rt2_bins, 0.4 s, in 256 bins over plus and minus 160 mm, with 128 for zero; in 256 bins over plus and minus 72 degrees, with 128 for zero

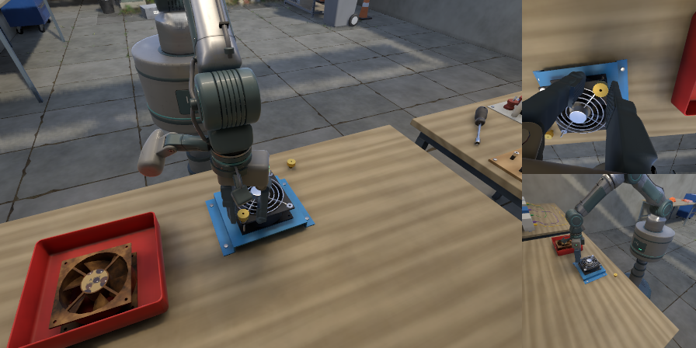R 702 -56 80, -1 0 -100, -43 -90 0, 38. Camera 1027 -149 503, -67 30 -68, 40 92 1

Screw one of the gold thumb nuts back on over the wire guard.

0 129 129 127 129 127 128 255
